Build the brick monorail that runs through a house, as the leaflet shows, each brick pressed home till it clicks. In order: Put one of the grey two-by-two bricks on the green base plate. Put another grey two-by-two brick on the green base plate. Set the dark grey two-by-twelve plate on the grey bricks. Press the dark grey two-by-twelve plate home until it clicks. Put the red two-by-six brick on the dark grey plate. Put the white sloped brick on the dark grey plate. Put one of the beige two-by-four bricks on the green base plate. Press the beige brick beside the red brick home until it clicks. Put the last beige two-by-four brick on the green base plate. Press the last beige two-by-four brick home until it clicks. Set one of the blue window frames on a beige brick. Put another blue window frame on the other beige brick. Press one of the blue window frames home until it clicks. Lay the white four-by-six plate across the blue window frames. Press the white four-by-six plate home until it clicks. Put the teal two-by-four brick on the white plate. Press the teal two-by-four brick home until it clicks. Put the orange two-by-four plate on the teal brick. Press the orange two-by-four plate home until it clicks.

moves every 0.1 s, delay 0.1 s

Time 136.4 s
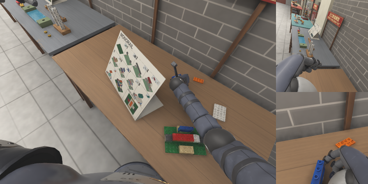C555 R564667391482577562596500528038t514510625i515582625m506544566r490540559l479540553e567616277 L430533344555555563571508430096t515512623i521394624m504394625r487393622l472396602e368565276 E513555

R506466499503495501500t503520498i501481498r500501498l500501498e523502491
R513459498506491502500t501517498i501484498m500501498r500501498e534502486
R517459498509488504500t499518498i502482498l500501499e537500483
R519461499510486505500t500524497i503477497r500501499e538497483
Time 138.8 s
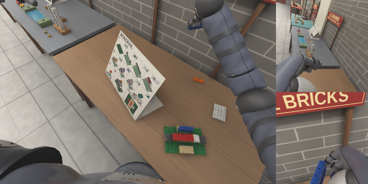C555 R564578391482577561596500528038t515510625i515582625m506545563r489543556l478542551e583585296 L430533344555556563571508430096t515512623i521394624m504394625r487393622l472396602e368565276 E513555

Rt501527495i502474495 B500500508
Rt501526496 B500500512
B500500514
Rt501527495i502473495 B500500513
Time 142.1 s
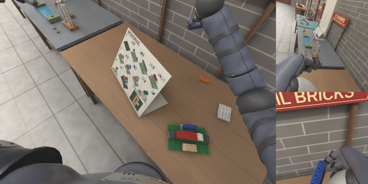C555 R564578391482577561596500528038t516510624i515582625m506545563r489543556l478542551e583585296 L430533344555556563571508430096t515512623i521394624m504394625r487393622l472396602e368565275 E513555

Rt501528495 B487500499
B487500499
B475500500
B464500500
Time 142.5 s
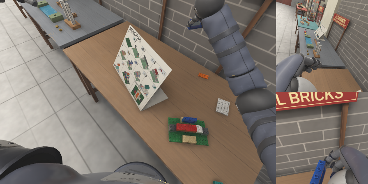C555 R564579391482577561596501528038t516510624i515582625m506545563r489543556l478542551e583584292 L430534344555556562571508430096t515512623i521394624m504394625r487393622l472396602e367565272 E513555

B464500500
B475500500
B490500498
B499500489
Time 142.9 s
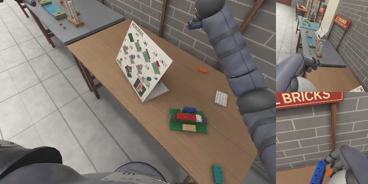C554 R564574392482576563596499528038t516510624i515582625m506545563r489543556l478542551e585585302 L430531344555554564571510431096t515512623i521394624m504394625r487393622l472396602e369565281 E513555

B502500475
R505507510 B502500460
L503497494 B501500449
R502492487 B499500440
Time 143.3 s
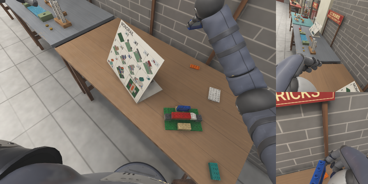C555 R564578391482577561596500528038t516510624i515582625m506545563r489543556l478542551e584584294 L430534344555556562571508430096t515512623i521394624m504394625r487393622l472396602e368564273 E513555

B499500433
Rt500528495 B499500429
L500503508 B500500428
B500500431
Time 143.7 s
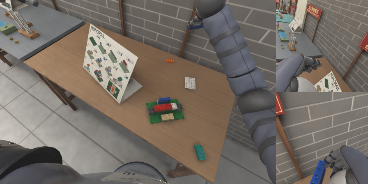C555 R564578391482577561596500528038t515510624i515582625m506545563r489543556l478542551e584585296 L431533344555556563571508430096t515512623i521394624m504394625r487393622l472396602e368564275 E513555

B500500436
B500500444
B500500454
R498500501 B500500467
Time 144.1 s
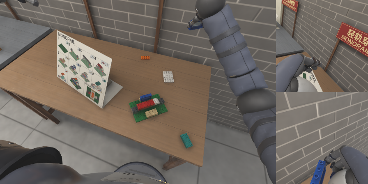C555 R564577391482577562596500528038t515510624i515582625m506545563r489543556l478542551e583585297 L431533344554556563571509430096t515512623i521394624m504394625r487393622l472396602e367564276 E513555

L497501502 B500500482
R497500501
L498499497
hold
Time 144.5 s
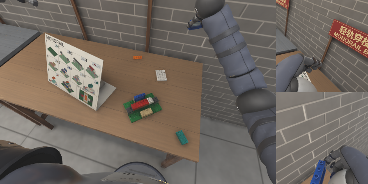C555 R564578391482577562596500528038t515510624i515582625m506545563r489543556l478542551e584585296 L430533344555556563571508430096t515512623i521394624m504394625r487393622l472396602e368565275 E513555

R500500500 L500500499
hold
hold
hold
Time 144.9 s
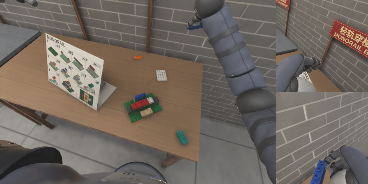C555 R564578391482577561596500528038t515510624i515582625m506545563r489543556l478542551e583585296 L430533344555556563571508430096t515512623i521394624m504394625r487393622l472396602e368565275 E513555

hold
R493506496
R486514493
R479524489501499500500
